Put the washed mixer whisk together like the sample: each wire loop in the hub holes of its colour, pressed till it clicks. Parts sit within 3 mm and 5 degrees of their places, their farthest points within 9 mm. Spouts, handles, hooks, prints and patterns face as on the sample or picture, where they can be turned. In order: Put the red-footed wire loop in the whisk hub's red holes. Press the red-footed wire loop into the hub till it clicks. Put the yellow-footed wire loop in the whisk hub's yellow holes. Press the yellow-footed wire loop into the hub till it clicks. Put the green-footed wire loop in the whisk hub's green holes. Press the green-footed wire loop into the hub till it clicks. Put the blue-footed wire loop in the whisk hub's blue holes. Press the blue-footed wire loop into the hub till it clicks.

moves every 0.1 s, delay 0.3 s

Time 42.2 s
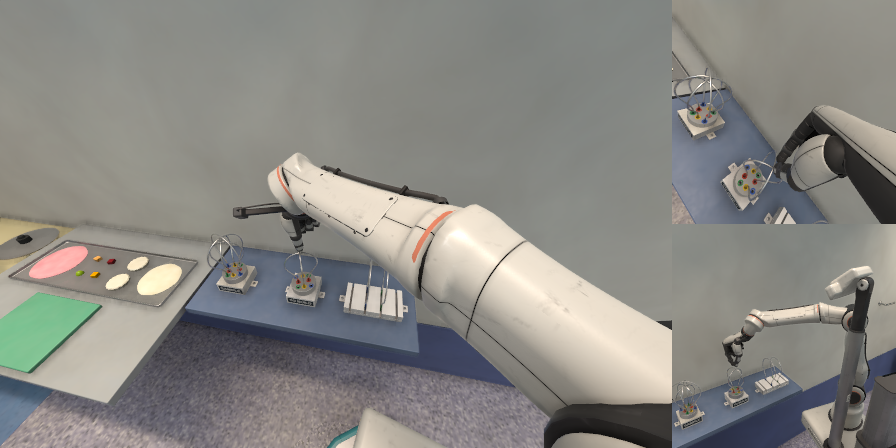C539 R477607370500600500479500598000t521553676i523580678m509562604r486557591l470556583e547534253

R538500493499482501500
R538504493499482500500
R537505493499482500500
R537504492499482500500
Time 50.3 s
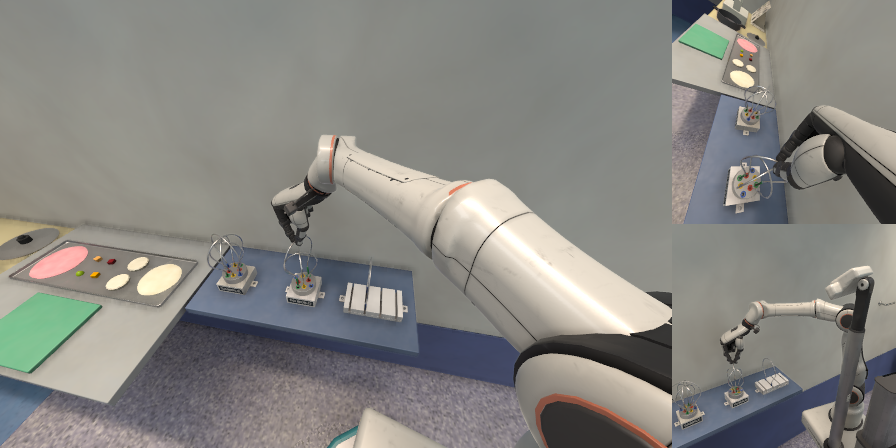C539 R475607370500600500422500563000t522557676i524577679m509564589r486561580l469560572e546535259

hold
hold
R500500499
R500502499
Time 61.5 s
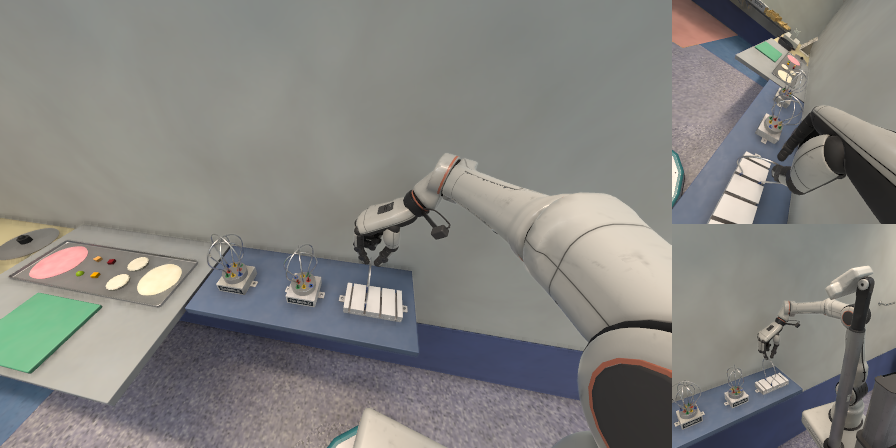C539 R528619361500600500404500526000t522551676i523582678m509562606r486557594l470555584e554534257

Rt500504500
Rt501500500i500498499
Rt501504499i501495498m500500497r500501498l500500498
Rt501505498m500499495r500500496l501500496
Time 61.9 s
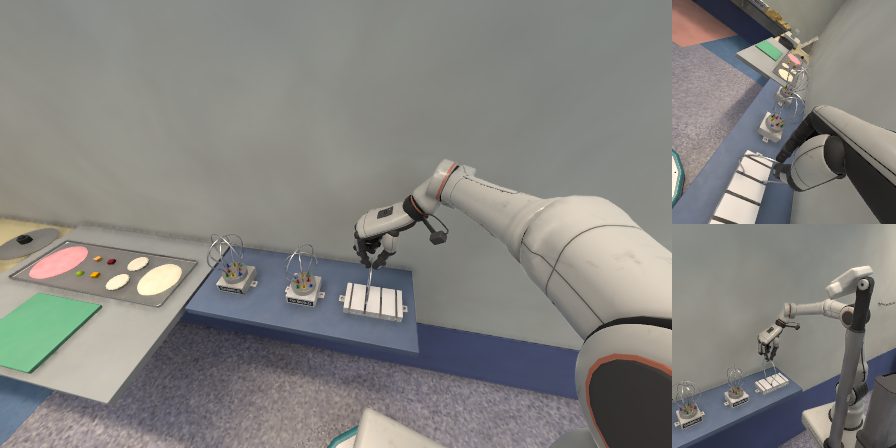C539 R528621361500600500404500526000t521555677i523577679m509562606r486557594l470555584e554534257

Rt501506498i501494498r500500496
Rt501507498i501493498m500500495r500500496l501501496
R500496499t500509497i501490496m500500495r500500496l501501496
R500491499500501500500r499500496
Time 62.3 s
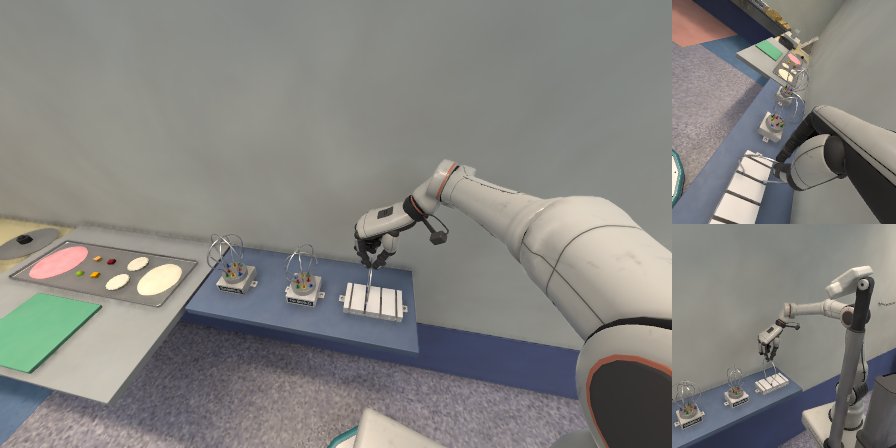C539 R528621361500600500404500526000t521555676i524576678m509561601r486557590l470555581e554534257

R501485499500502500500t501510497m500500496r499501496l500501497
R501480500500504500500m500500496r500501496l500501497
R500472500500507500500m500500496r500501496l500501497
R500466499500509500500m500501496r500501497l500501497
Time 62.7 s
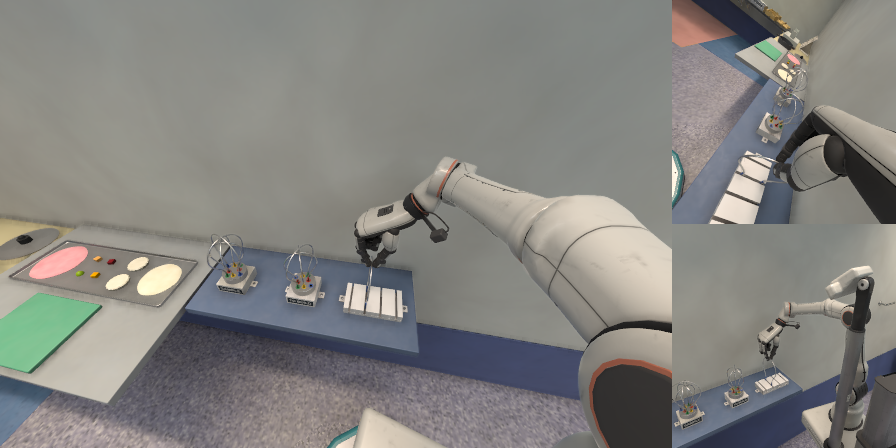C539 R528617361500600500404500528000t521555676i523575678m509561596r486557585l470557577e553534256

R500462499501512500500
R499461499500514500500m500502498r499502498l500501499
R498459500500516500500
R497460500500518499500
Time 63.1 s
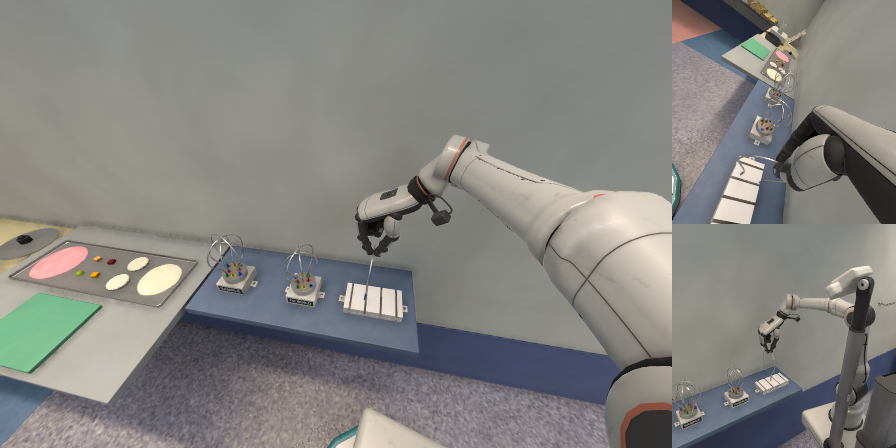C539 R528604361500600500409500541000t521555676i523575678m509562591r486558581l469558573e553533250

R496463500501518499500m500501499r500502499
R494466501501518500500
R492470501501517500500
R490473501501518500500
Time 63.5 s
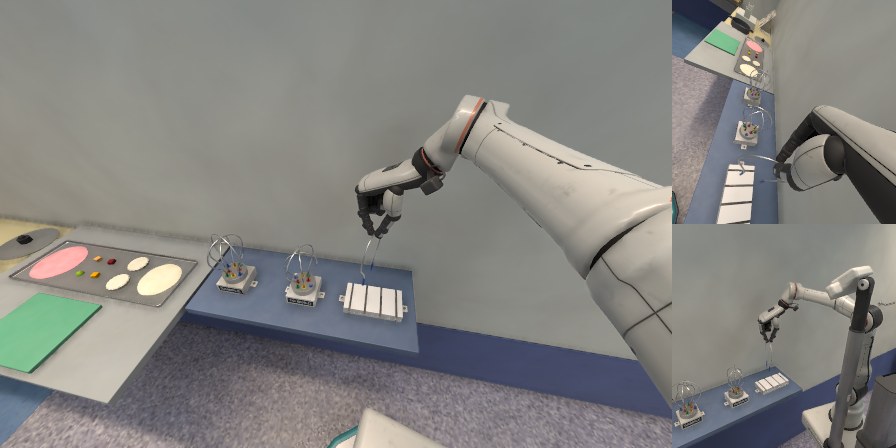C539 R526586361500600500423501563000t521555676i523575678m509564590r486560580l469559573e552533242

R488478501500518500500
R486482502500517500500
R483486503501517500500
R481488502501518500500
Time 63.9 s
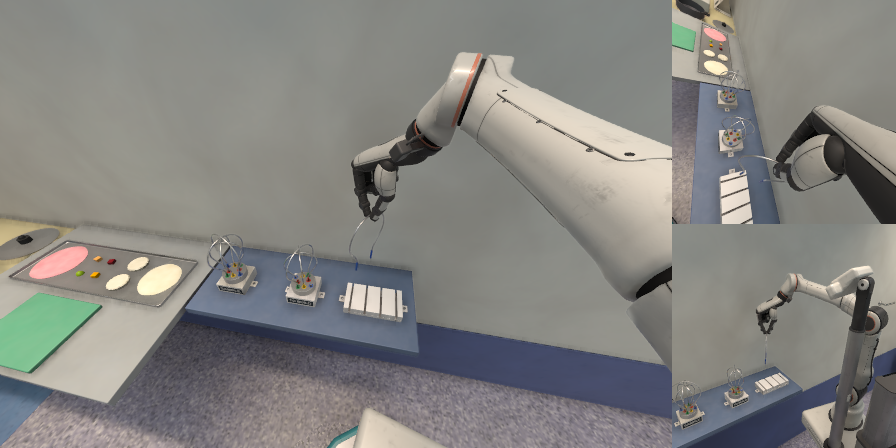C539 R522575362500600499443501582000t521555676i523575678m509564589r486561580l469559573e553533238

R480491502501518499500
R479494503501517500500
R477496504501517500500
R477498504500518500500
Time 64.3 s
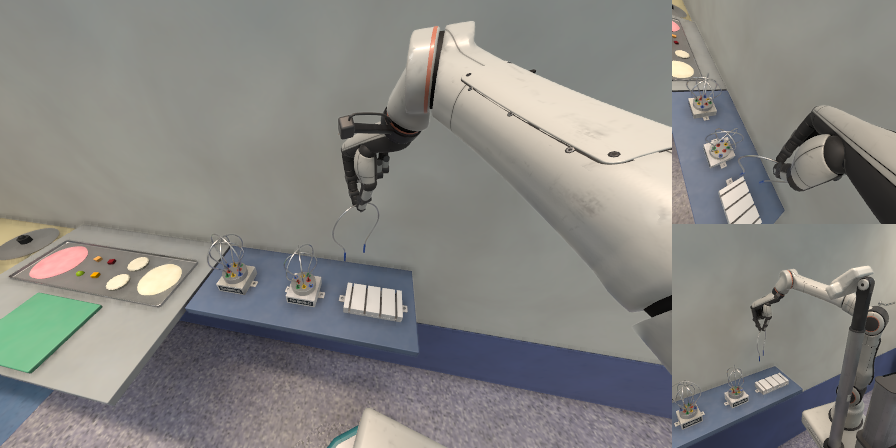C539 R514570363501600500467501594000t521556676i523575678m509564589r486561580l469559573e554533238

R477498503500518500500
R477497503500518500500
R476497503501518500500
R477498504501517500500
